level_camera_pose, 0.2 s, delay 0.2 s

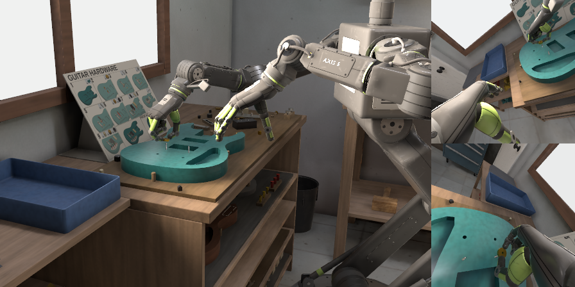R -146 414 1375, 1 100 0, -80 1 -61, 8, tips 18 30 107, 18 62 108, 7 45 64, -10 42 57, -22 41 52. L 74 311 1090, 0 100 0, 100 0 -7, 96, tips 15 12 123, 21 -106 124, 4 -106 125, -13 -107 122, -28 -104 102. Base. Camera 496, 0 29 96, 100 -1 0
R464603594501600500420501439008t500500500i500500500m500500500r500500500l500500500 L518578523500600500600500493096t500500500i500500500m500500500r500500500l500500500 B500500500

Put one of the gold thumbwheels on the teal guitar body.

R464603594501600500420501439000t501502498i501496498r500499500l501500500 L519578523
